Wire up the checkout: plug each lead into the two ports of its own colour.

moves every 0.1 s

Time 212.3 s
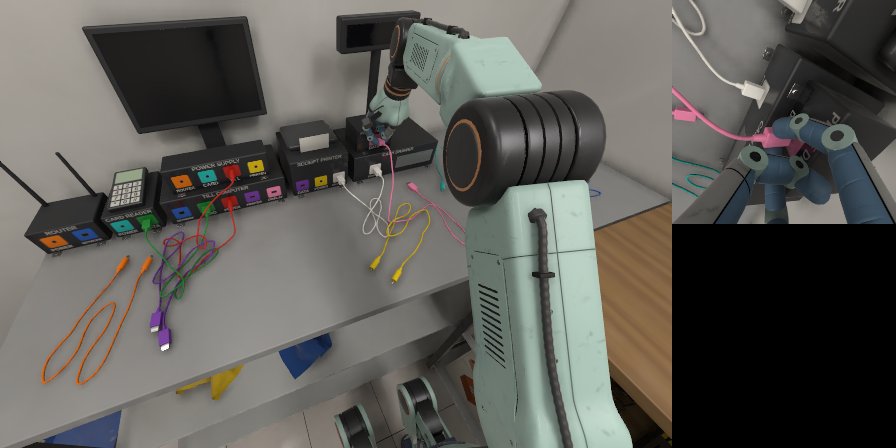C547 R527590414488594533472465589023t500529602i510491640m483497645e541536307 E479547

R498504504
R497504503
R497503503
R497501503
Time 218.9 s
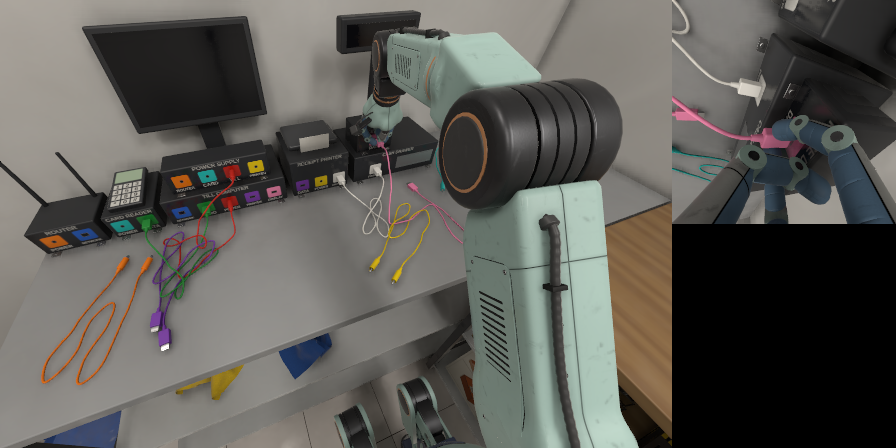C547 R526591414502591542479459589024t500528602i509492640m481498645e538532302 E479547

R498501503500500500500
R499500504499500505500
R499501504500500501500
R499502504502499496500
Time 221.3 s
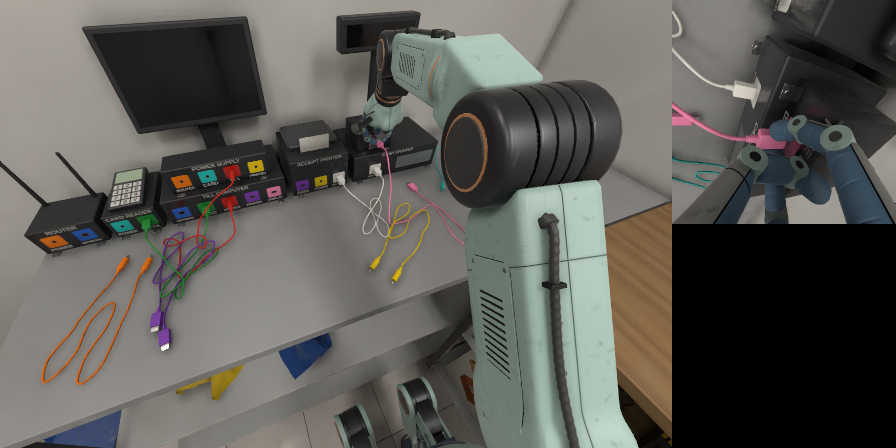C547 R526591415495591542482458589024t500529602i508490639m481498645e538533303 E479547

R498500504498500505500
R498499504
R498500504502500497500
R498502503504500494500
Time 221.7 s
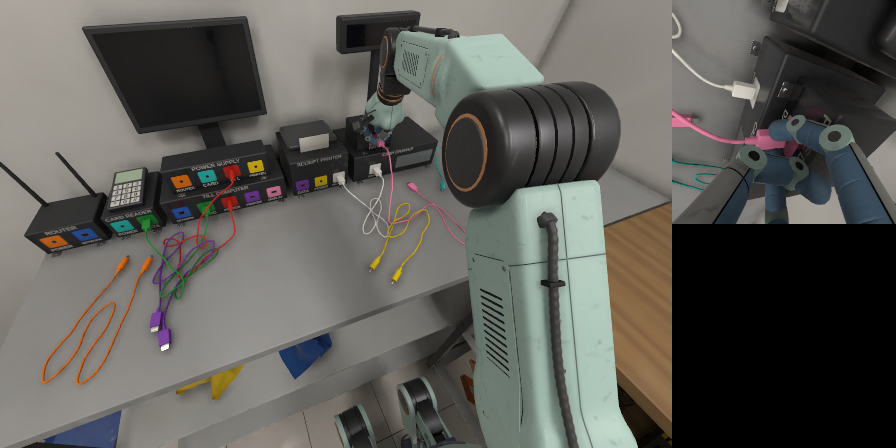C547 R526591415496591542482458589024t500529602i508489638m481498645e539533303 E479547

R497504503503499495500
R497504503
R497503503499500503500
R497501503498500507500
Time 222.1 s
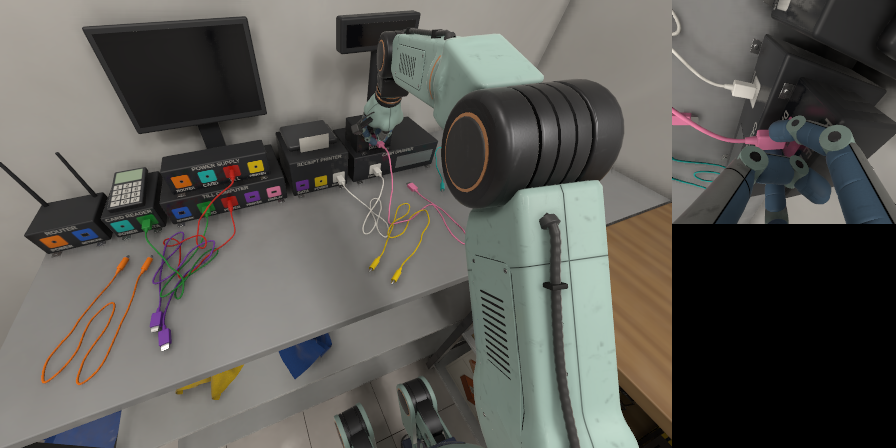C547 R526591415495590542481458589024t500528602i507490638m480498646e538533303 E479547

R498499504498500506500
hold
R497500503502500497500
R497502503503500493500
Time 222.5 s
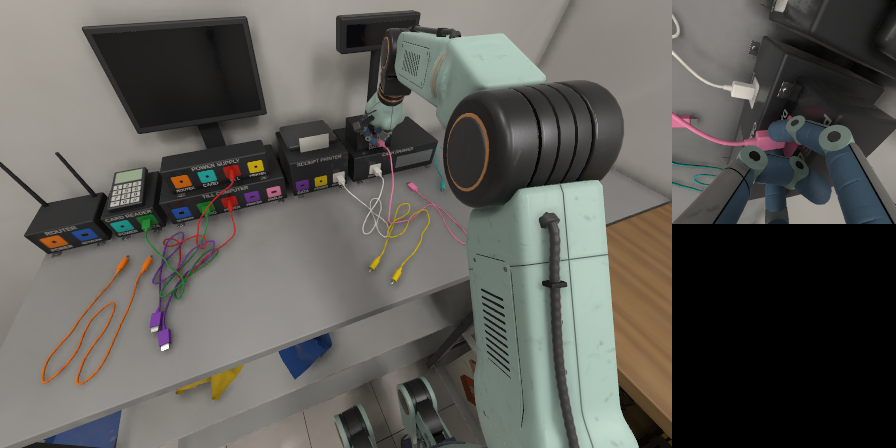C547 R526591415495590542482457589025t500529602i507489638m480499646e539533303 E479547

R496503503503500495500
R497504503
R497503503500500501500
R497502503498500503500
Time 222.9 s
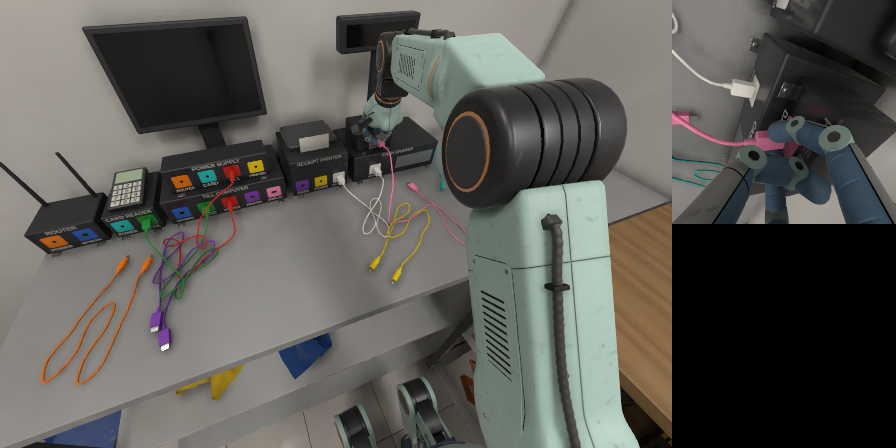C547 R526591415496590543481457588025t500528602i506490638m480499646e538532302 E479547

hold
R497501504
hold
R497501503
hold
R498501501498500501500
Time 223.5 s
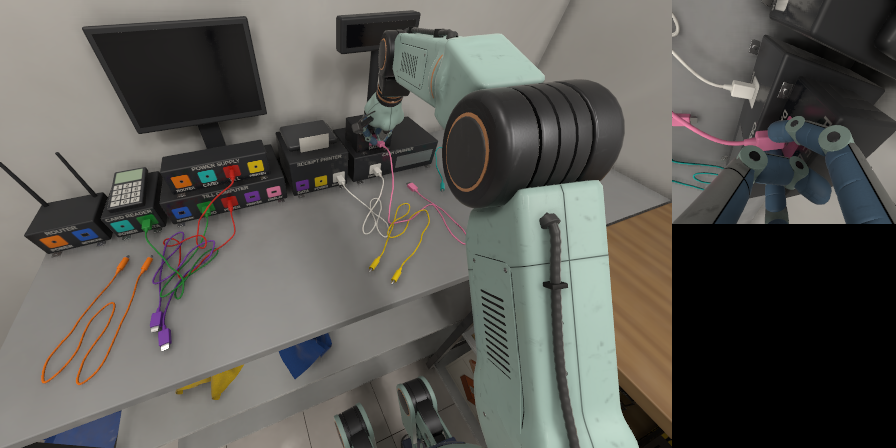C547 R526591415495590542481457589025t500529602i506490638m480499646e539533303 E479547

R499501499497500501500
R500501496497500502500
R501501495497500504500
R501501493498500504500
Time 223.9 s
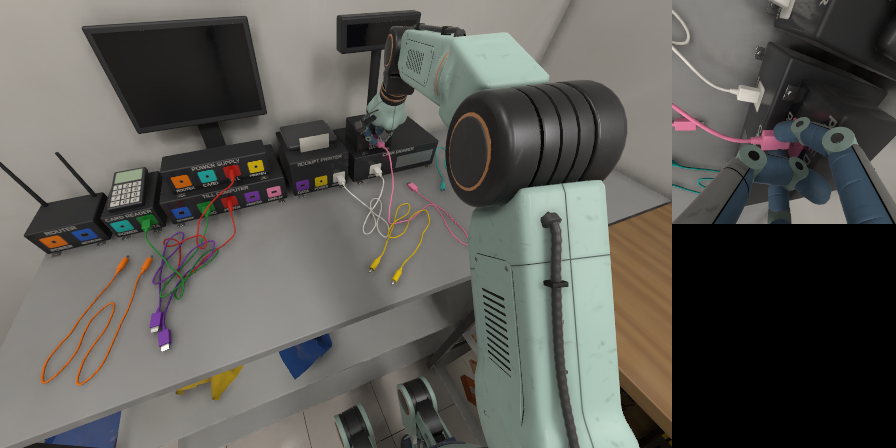C547 R527591413491592538483461590022t500528602i508495641m481504647e540533303 E479547

R502501492
R505500491500500501500
R507499491
R506499495
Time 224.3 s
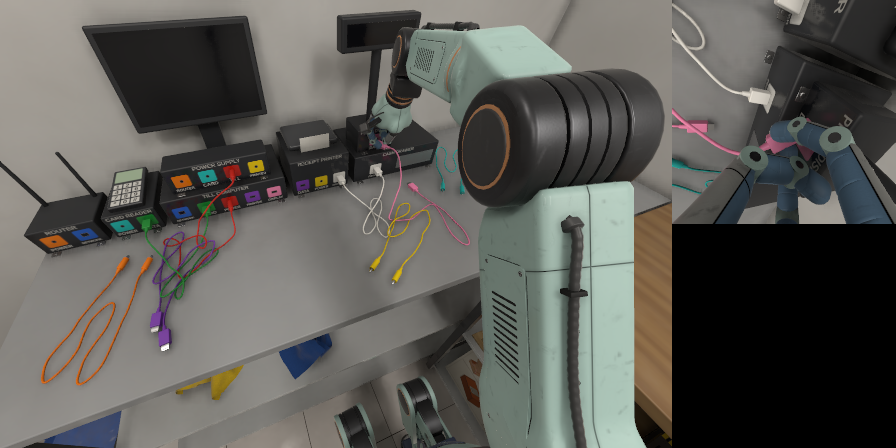C547 R529591410490592539484460590021t500529602i505491638m490513646e541530299 E479547

R502500498499500500500
hold
hold
hold
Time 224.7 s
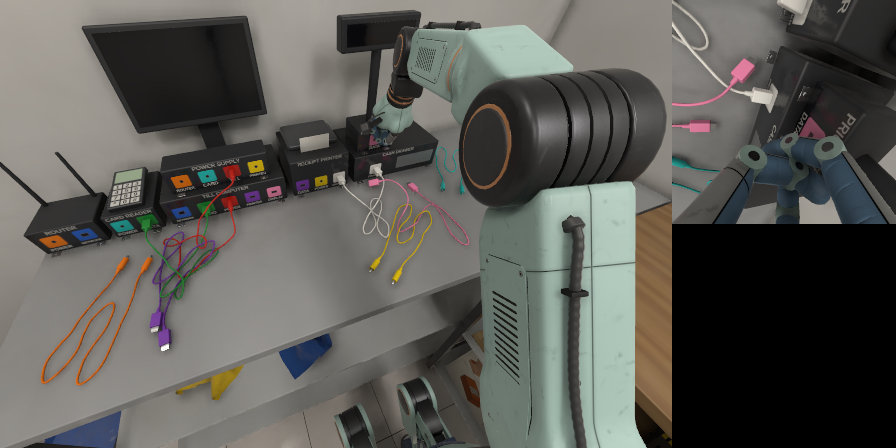C547 R529591409490592538484461591014t500529602i491493630m501505639e541530299 E479547

hold
hold
hold
hold
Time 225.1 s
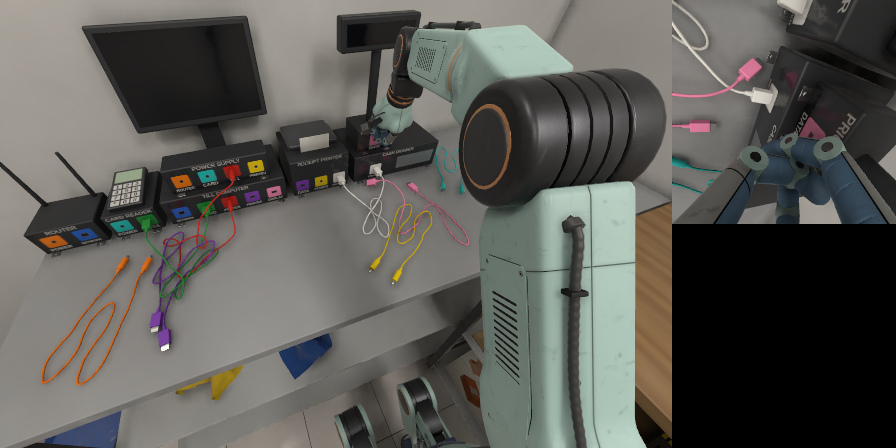C547 R529591409490592538484461591014t500529602i490493630m501505639e541530299 E479547

hold
hold
R502499496
R503499491499500500500
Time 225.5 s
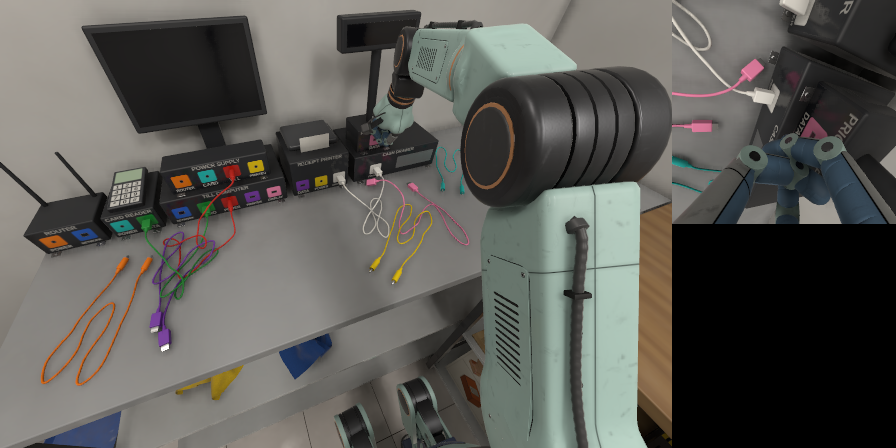C547 R529591408490592538484461591014t500529602i490493630m501505639e541529299 E479547

R502499482498500499500
R500502475497500499500
R493509472496500499500
R488517474496500498500
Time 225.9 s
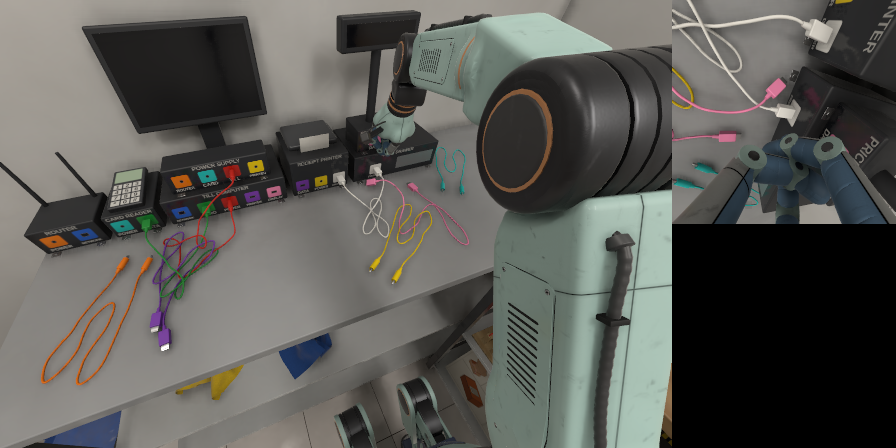C547 R528594398491594534483465592014t500529602i490493630m502505639e541524292 E479547

R486524479496500498500
R488528484495500498500
R492531490495500498500
R495532494496500499500
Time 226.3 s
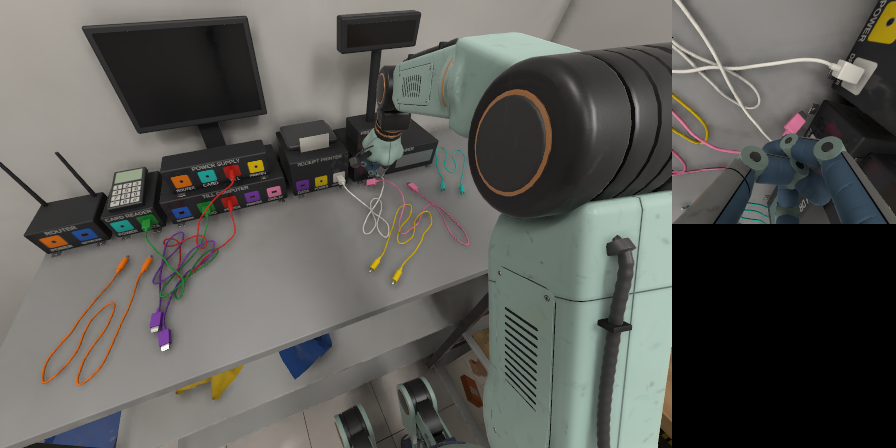C547 R524606392494596528482472594015t500529602i490493630m502505639e539524291 E479547

R498528497497500499500
R500523499497500499500
R500516500
R500509500499500500500
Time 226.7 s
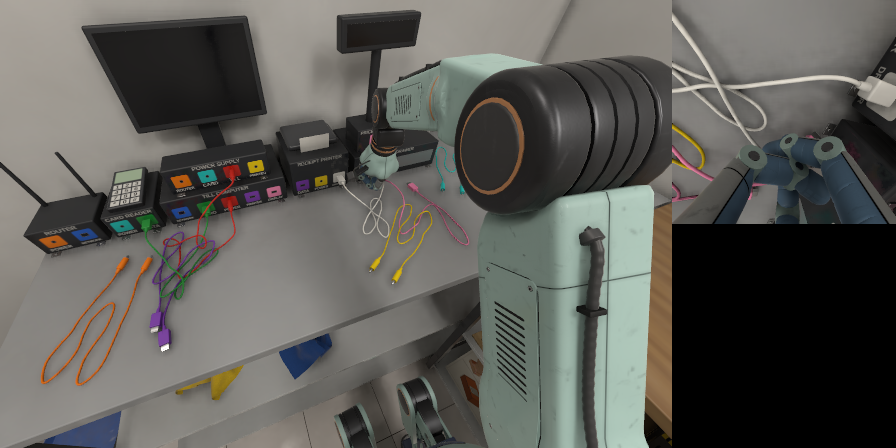C547 R523615391495597524482475595014t500529602i490493630m502505639e538526295 E479547

R500504500
hold
hold
hold
Ri509507510m488501507
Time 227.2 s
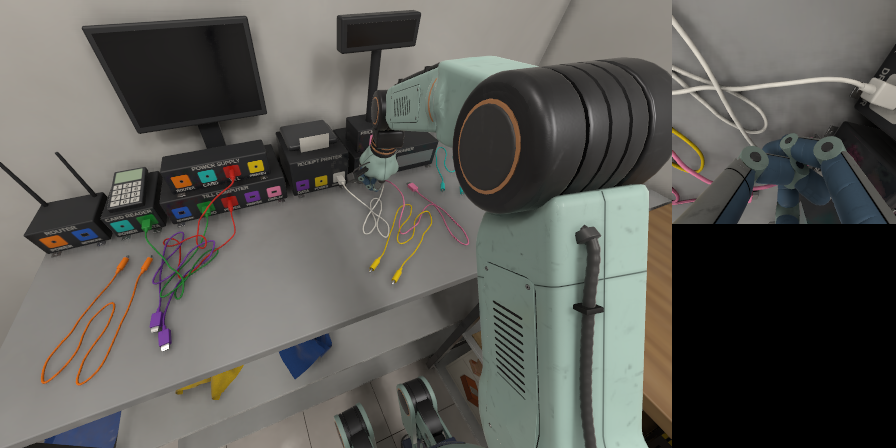C547 R523616391495597524482475595014t500529602i490493630m501505639e538527295 E479547

Ri521514515m478507507
Rm478507506
Ri519512509
Ri516510505
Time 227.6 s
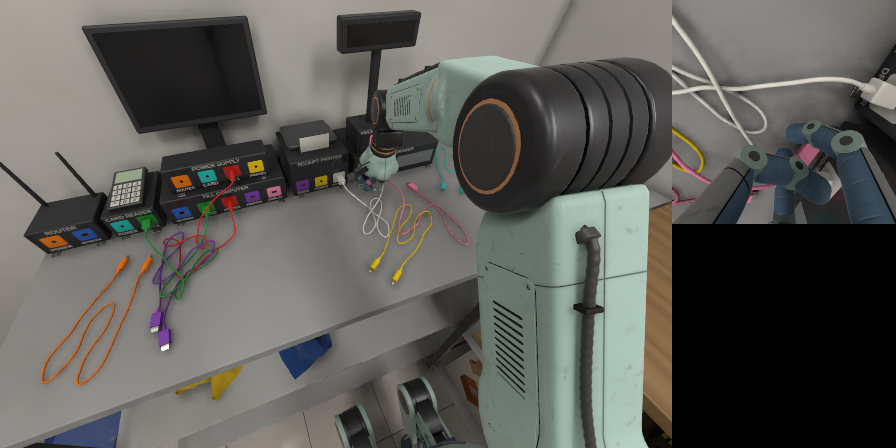C547 R523616391495597524482475595027t500529602i512507645m480512646e538527295 E479547

hold
hold
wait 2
Ri501500500
hold
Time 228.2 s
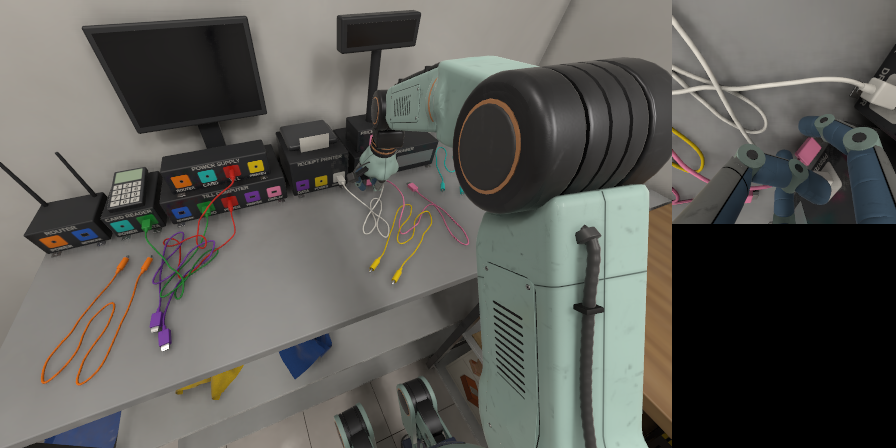C547 R523616391495597524482475595036t500529602i521512647m479512646e538527295 E479547

hold
R501493500
R502486501500502500500
R505480503498510499500
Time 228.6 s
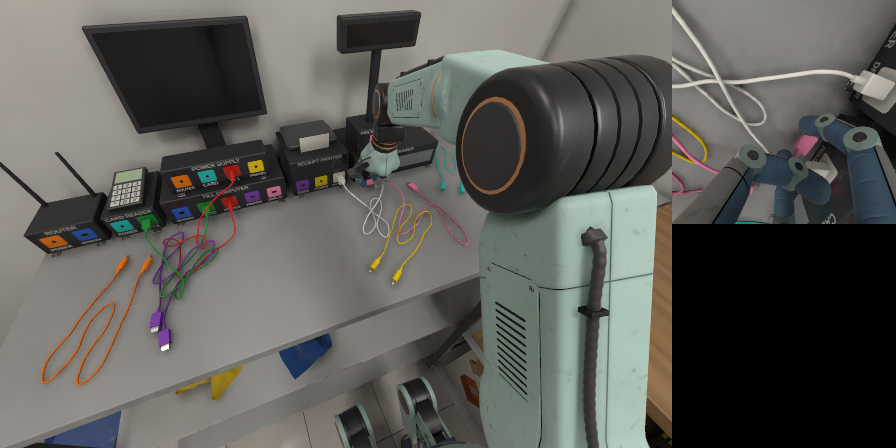C547 R524612392496597524485476596036t500528602i521512647m479512646e538526294 E479547

R508478505496520499500
R510478507495528500500
R511478507495532500500
R511479507495532500500
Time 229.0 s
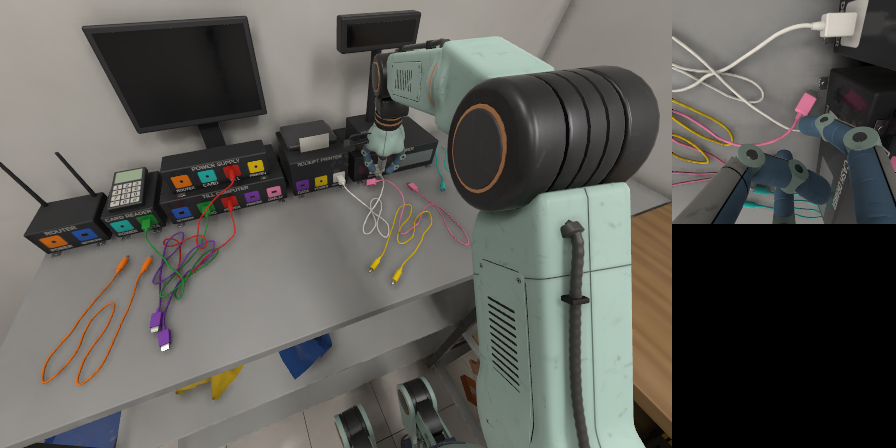C547 R529602394504599517526483595036t500529602i521512647m479512646e538529298 E479547

R510481506495530501500
R509483506496526502500
R507485505497521501500
R507487504498513501500
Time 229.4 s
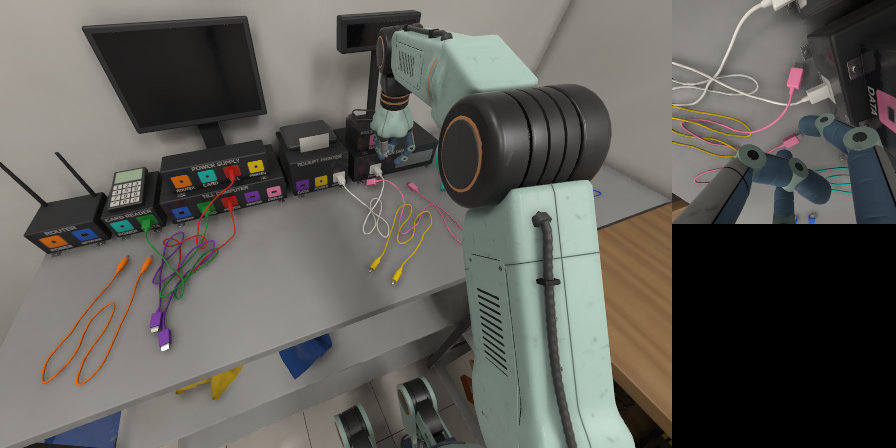C547 R532595396507599510556488582036t500529602i521512647m479512646e539534304 E479547

R506490503
R504494501500501500500
hold
hold
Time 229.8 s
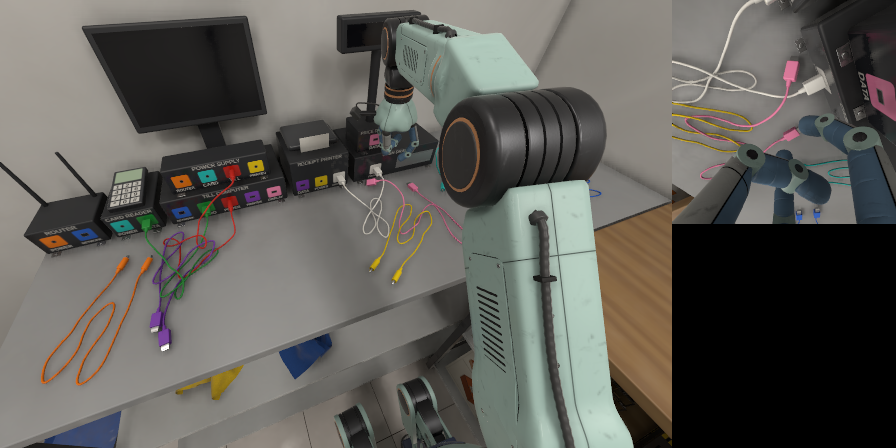C547 R534593396507599509560489579036t500529602i521512647m479512646e539535305 E479547

hold
R503502501500496500500
R508504501500491500500
R515507501500484500500
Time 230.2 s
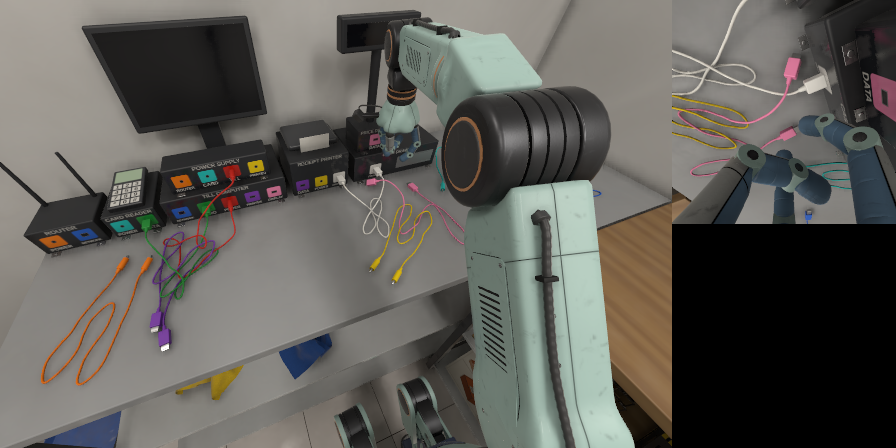C547 R536594397506599509552489585036t500529602i521512647m479512646e540535305 E479547

R520509502500477500500
R523511502500472500500
R525513502501469500500
R526512502501468501500
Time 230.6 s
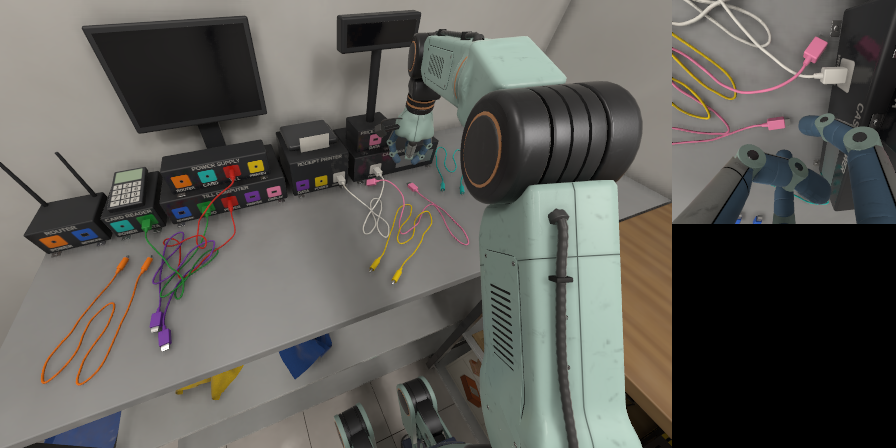C547 R546599398502599511512488599036t500528602i521512647m479512646e544533304 E479547

R526512503500469500500
R524513503500470500500
R522514502501471500500
R518515501501474500500
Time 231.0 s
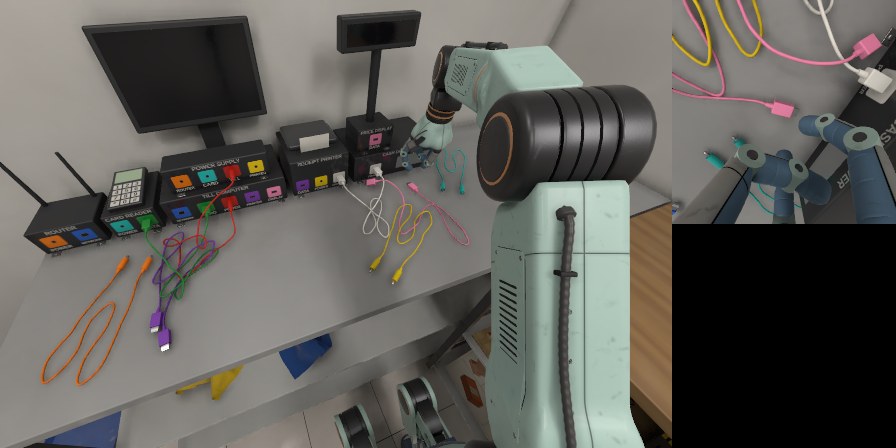C547 R556605399496599512469488594036t500529602i521512647m479512646e549534305 E479547

R512516501500480500500
R506514501500489500500
R502511500
R500506500
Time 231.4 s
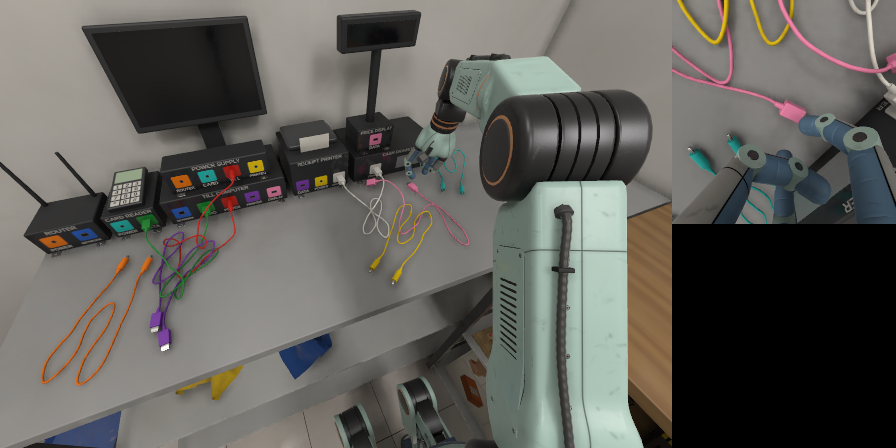C547 R558610399495599511456488589036t500528602i521512647m479512646e551536307 E479547

hold
hold
hold
R499500499
R499502498
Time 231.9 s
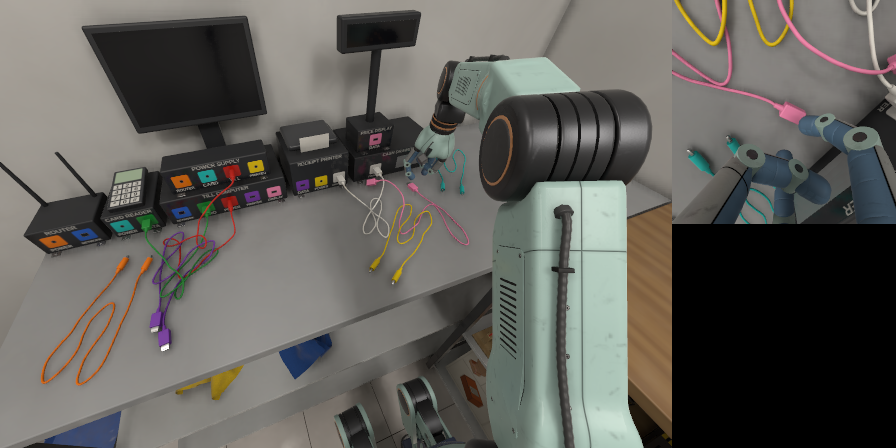C547 R558610399495599511456488589036t500529602i521512647m479512646e551536307 E479547

R499503498
R499504498
R498504497
R498504497
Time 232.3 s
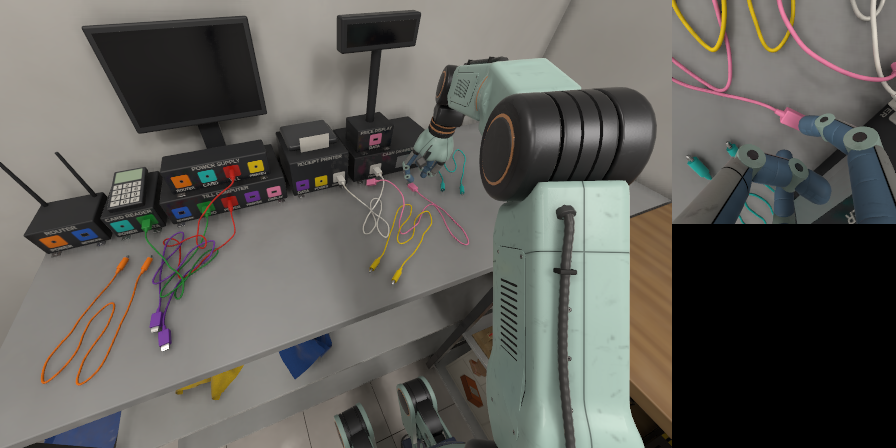C547 R558612398495599511456488589036t500529602i521512647m479512646e550535306 E479547

R499504497
R499504498
R499504498
R498504497
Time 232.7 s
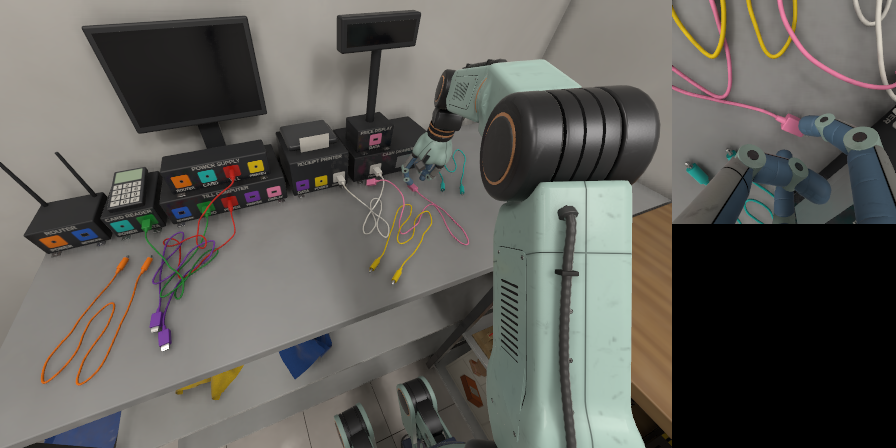C547 R557614397495599511456488589036t500528602i521512647m479512646e550535306 E479547

R498504497
R499503498
R499504498500499501500
R500505499
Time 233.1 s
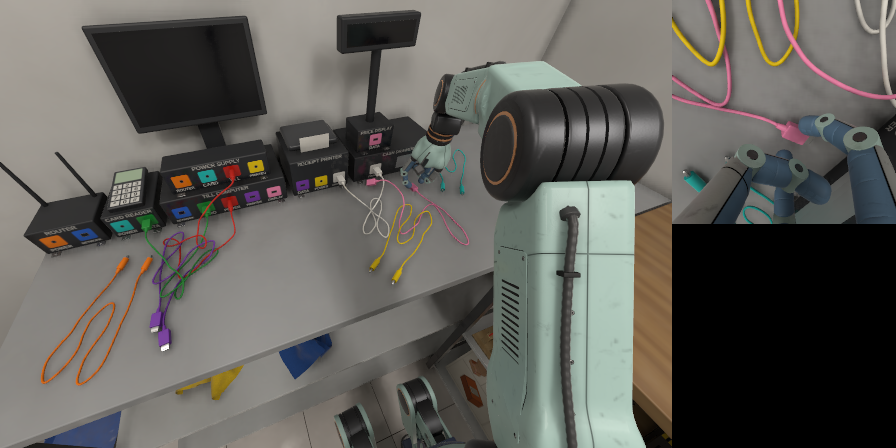C547 R556616396494599511455487589036t500529602i521512647m479512646e550534305 E479547

R500505500500500500500
R500505500
R500505500
R500505500
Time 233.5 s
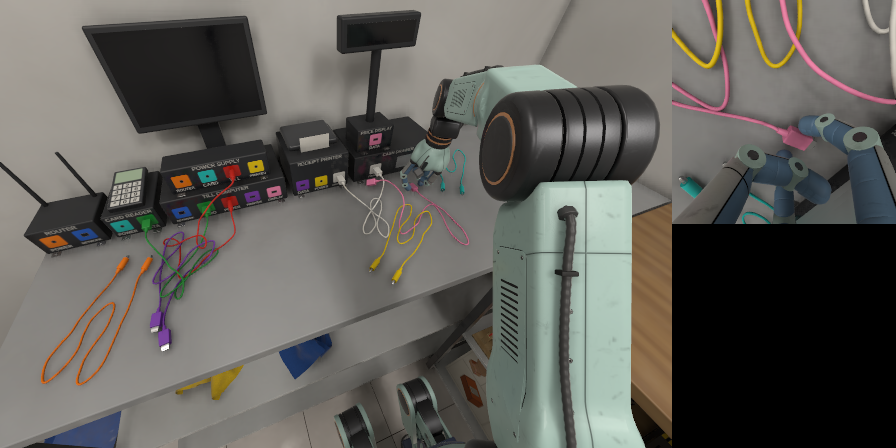C547 R557618396494599511456488589036t500528602i521512647m479512646e550535305 E479547

R500504500
R500504500
R500504500
R500504500
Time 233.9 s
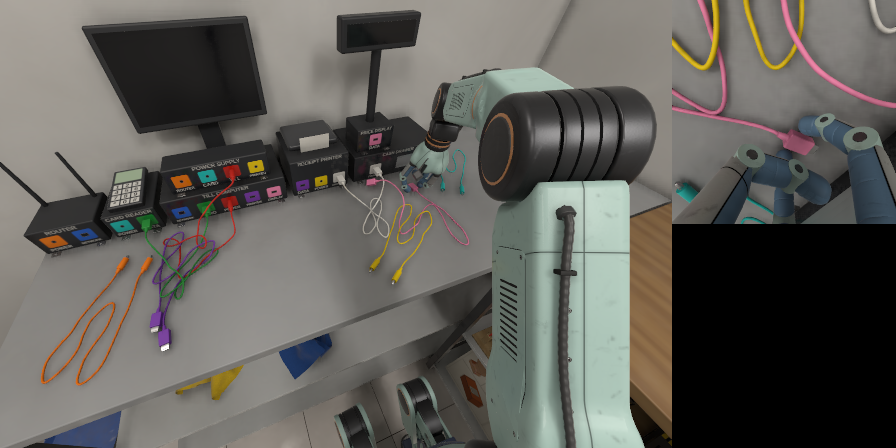C547 R556619396494599511456487589036t500529602i521512647m479512646e550535306 E479547

R500500500
hold
hold
hold
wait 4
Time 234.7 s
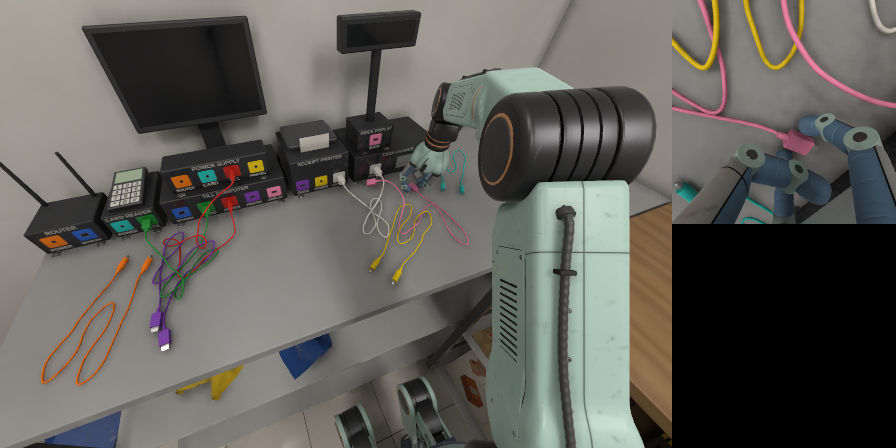C547 R556619396494599511456488589036t500529602i521512647m479512646e550535306 E479547

R500499500
hold
hold
hold
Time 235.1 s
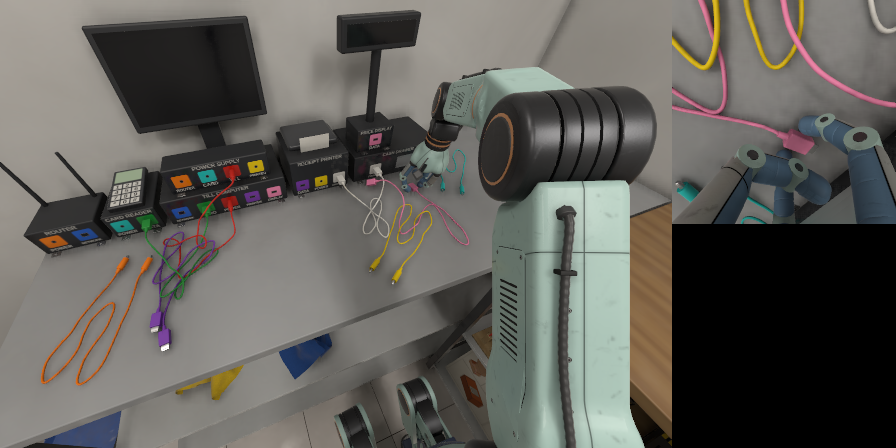C547 R556619396494599511456488589036t500529602i521512647m479512646e550535306 E479547

Ri483490497m516491498
Ri479488492m520489493
Ri479488491m520488492
Ri476489484m524488485
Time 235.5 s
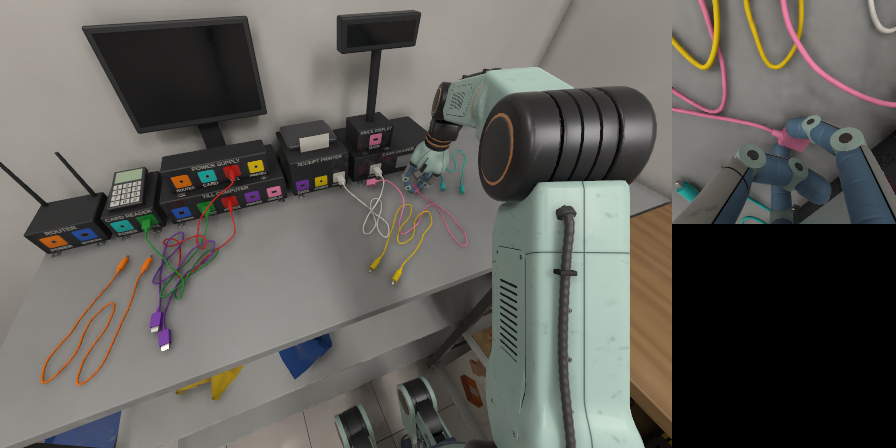C547 R556619396494599511456488589022t500528602i514502645m485503646e550535306 E479547

Ri475493484m525492485
Ri475496485
Ri476498487m525497487
hold
Rm525497486
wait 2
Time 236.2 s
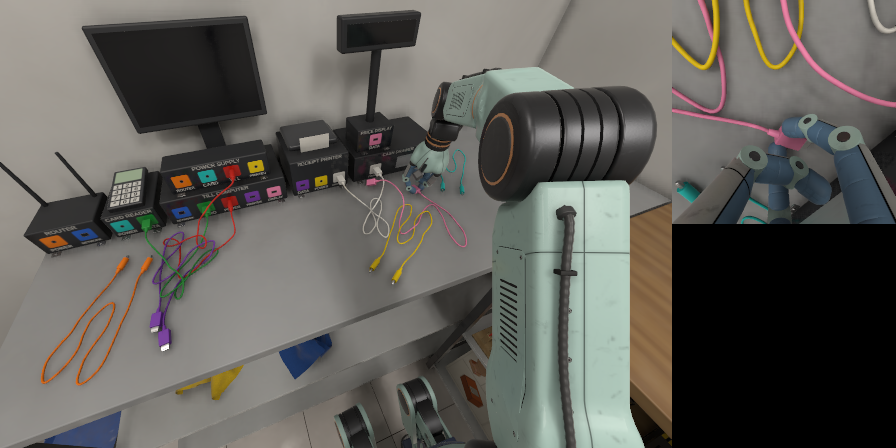C547 R556619396494599511456487589021t500529602i513499644m485501645e550535306 E479547

R500495499
R500488499500499500500
R497478496500496500500
R493471491500493500500
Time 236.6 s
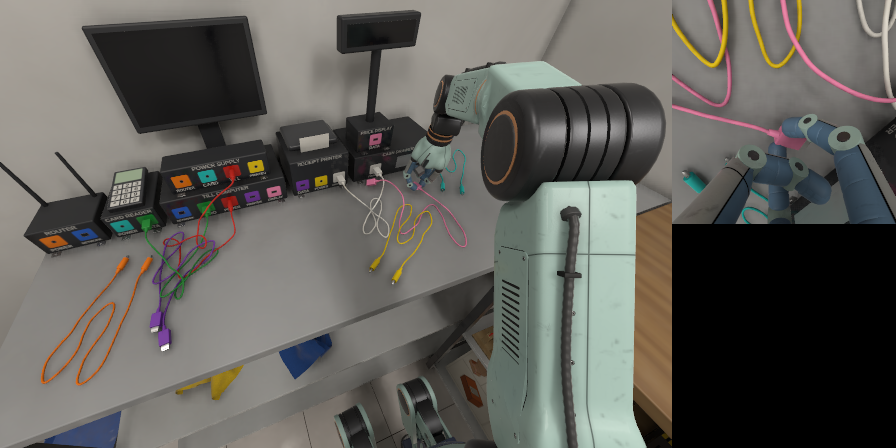C547 R556614395494599511453488588021t500529602i513499644m485501645e549533304 E479547

R488468484500488500500
R484469478499484500500
R479473475499482500500
R475478475500481500500
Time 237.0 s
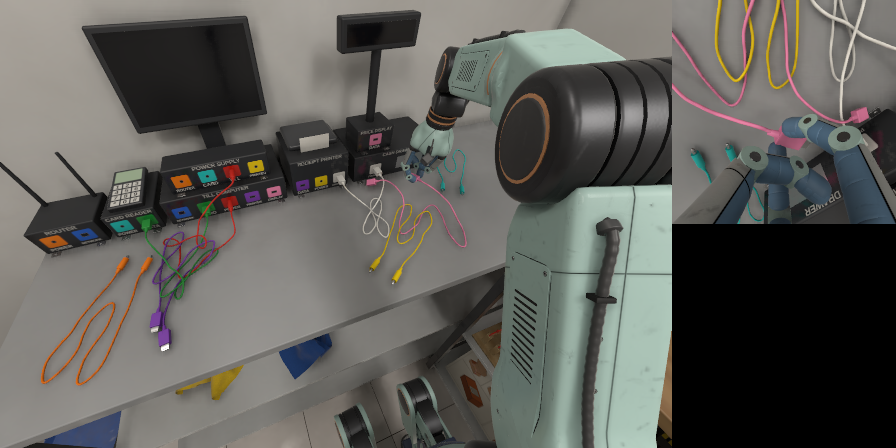C547 R549601386492599509436488576021t500529602i513499644m485501645e547526295 E479547

R470483476500481500500
R467487477499481500500
R464491480499481501500
R462494482500481501500
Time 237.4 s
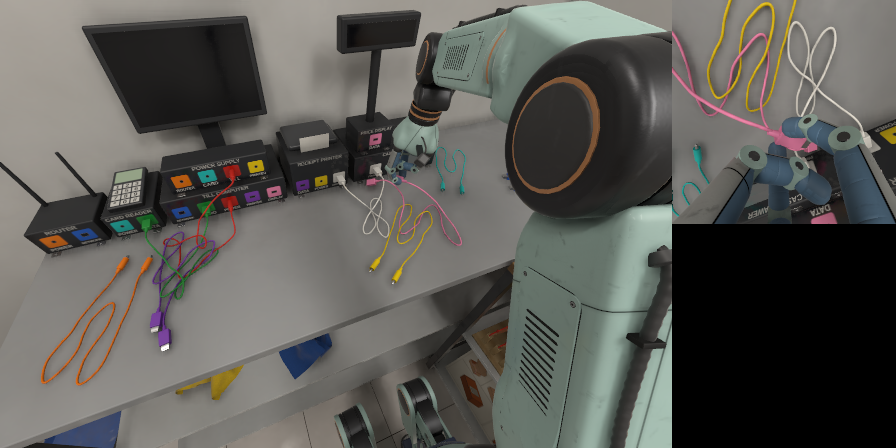C547 R535595376490599507417488554021t500529602i513499644m485501645e543521287 E479547

R461496482500481500500
R461497483499482500500
R460499484499483501500
R460500485500486501500
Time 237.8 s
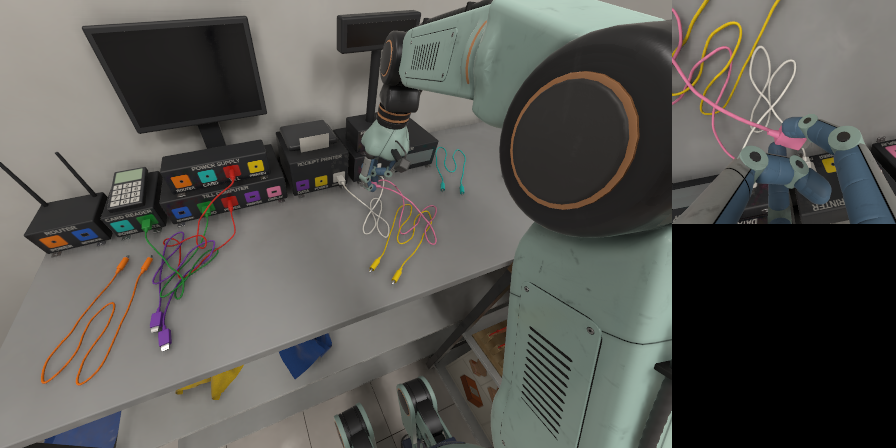C547 R518594369489599504405488530021t500528602i513499644m485501645e539519282 E479547

R460500485500491500500
R459500485500495500500
R460500485
R460500485
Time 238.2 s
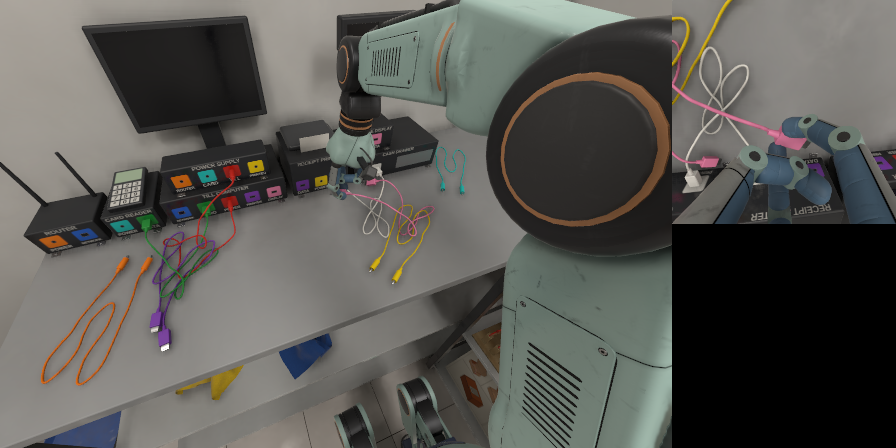C547 R500594362489599503403488521021t500529602i513499644m485501645e536518280 E479547

R460501486
R459503487
R460506488
R459508489
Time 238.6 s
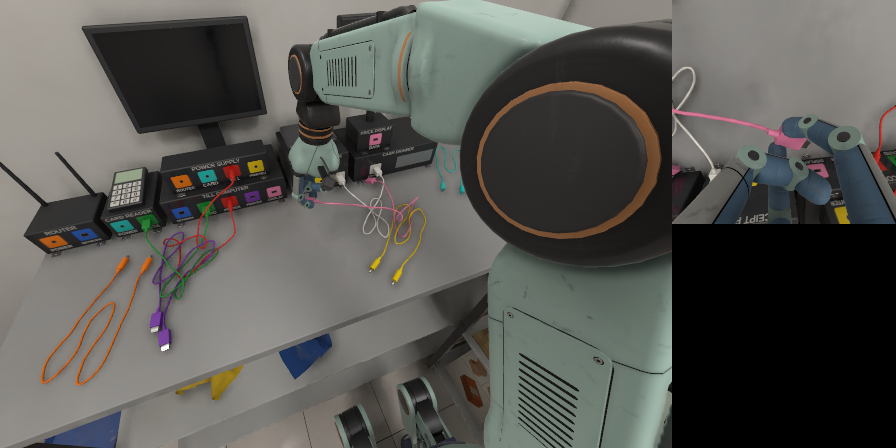C547 R483595357489599503403488521021t500529602i513499644m485501645e532519280 E479547

R460510492
R460512493
R462515495
R464517497
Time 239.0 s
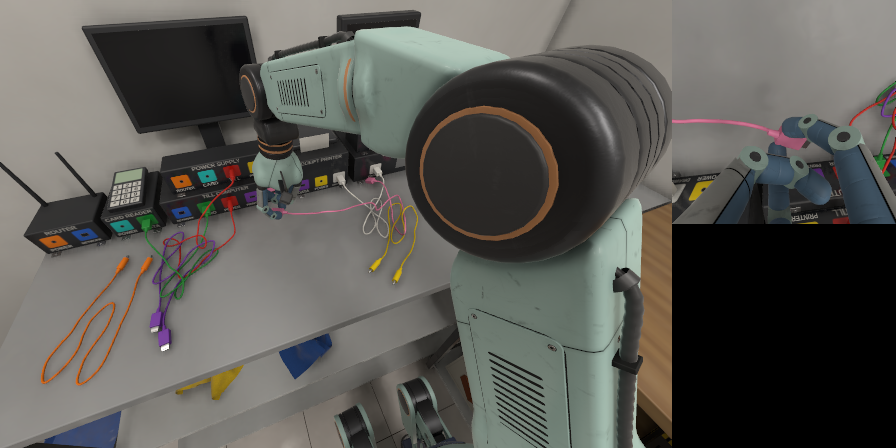C547 R466601354489599503403488521021t500529602i513499644m485501645e524523284 E479547

R470517499
R477515500
R485510501
R492506502500501501500
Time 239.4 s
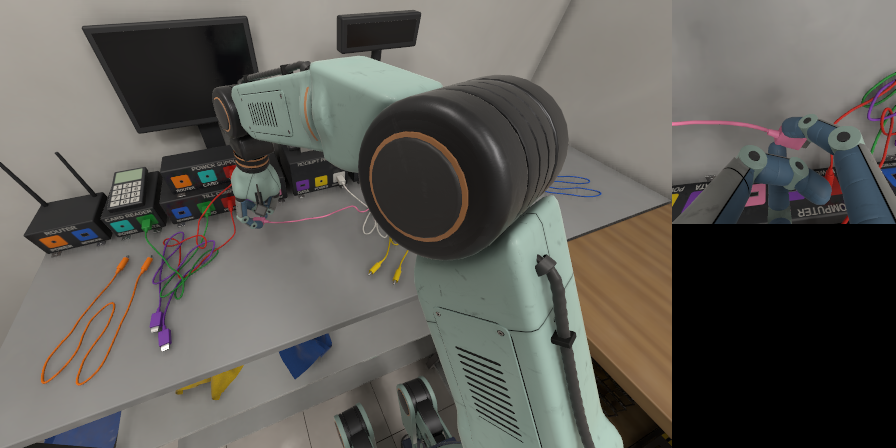C547 R455607353488599503403488521021t500529602i513499644m485501645e518528288 E479547

R500504505501509501500
R508504508501518501500
R512504512502526502500
R513504514503531502500
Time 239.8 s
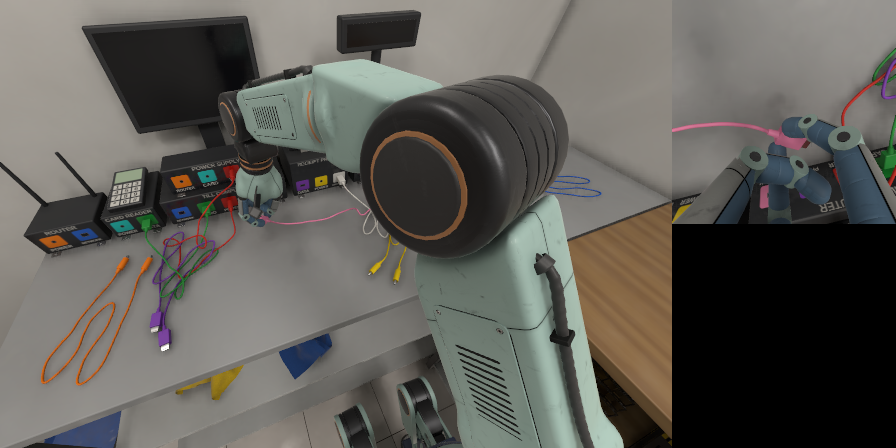C547 R457609357487599507411486544021t500528602i513499644m485501645e519527288 E479547

R512505516504534502500
R511505517504534501500
R507505518504534501500
R504505519504533500500
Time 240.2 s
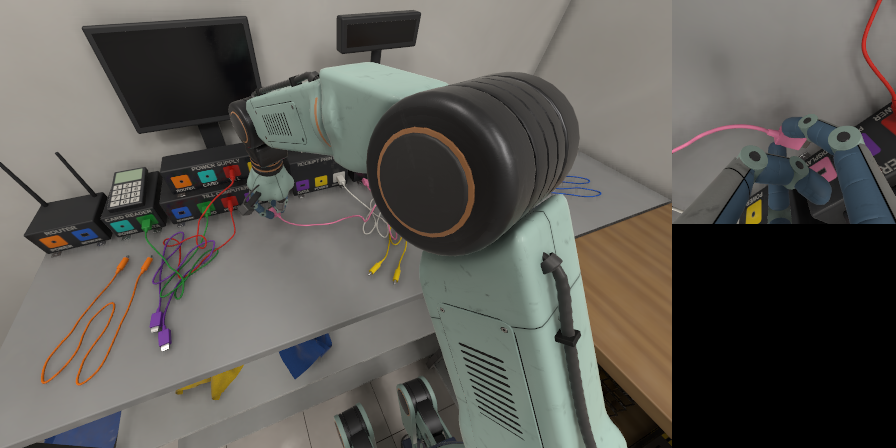C547 R462611365492598518444481581021t500529602i513499644m485501645e520527288 E479547

R500505519503528500500
R498505517502521500500
R497503514502512500500
R497502510
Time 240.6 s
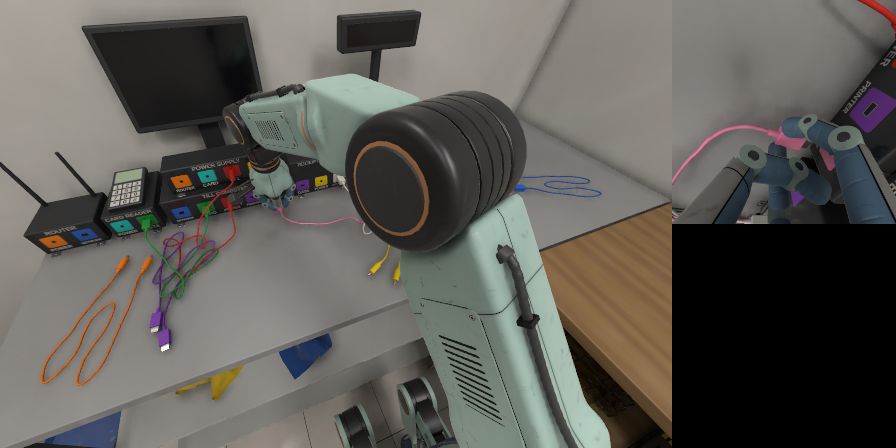C547 R462613372498597523472478593021t500529602i513499644m485501645e516532292 E479547

R498501505
hold
hold
R498499503
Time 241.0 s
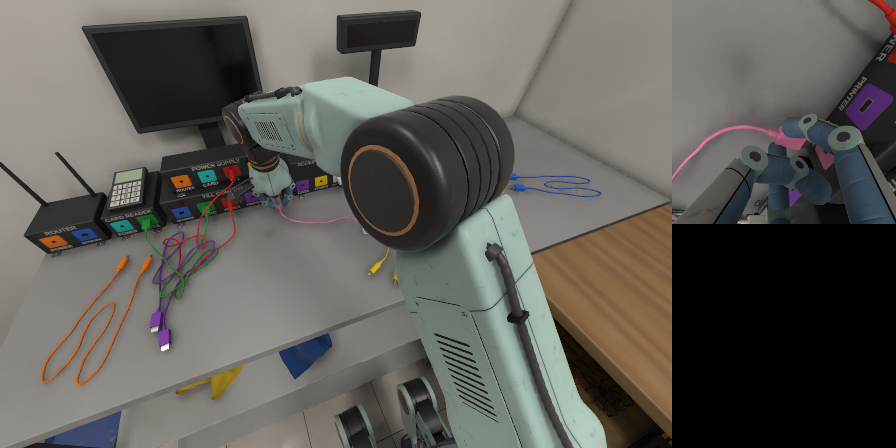C547 R461613374498597523472477593021t500529602i513499644m485501645e515533293 E479547

R497498506499500501500
R497499507499500502500
R497499506499499502500
R498499506
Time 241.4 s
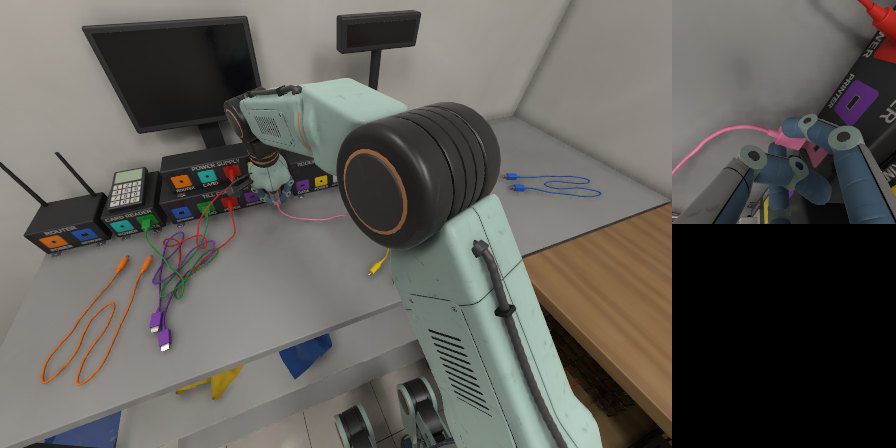C547 R460612376496598522472478593021t500529602i513499644m485501645e515535295 E479547

R498499506500500501500
R498500505
R498500504
R498500504
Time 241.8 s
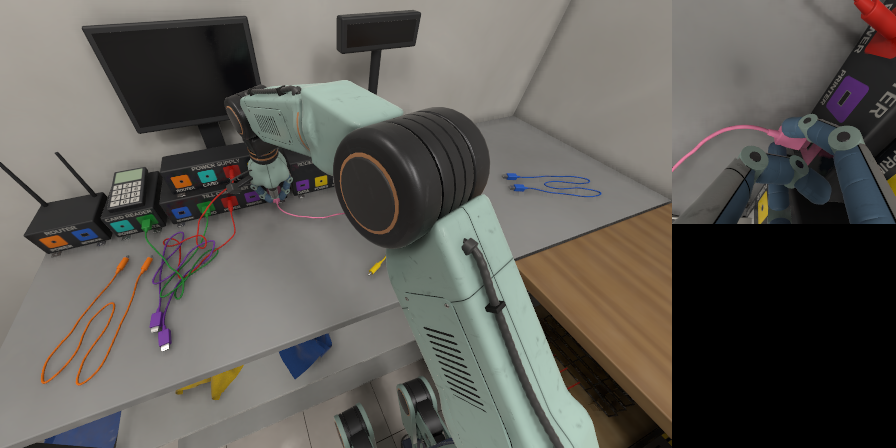C547 R459612379495597522472478593021t500528602i513499644m485501645e514536297 E479547

R499500505
R499500505501500500500
R498500505502500501500
R498500504503500501500
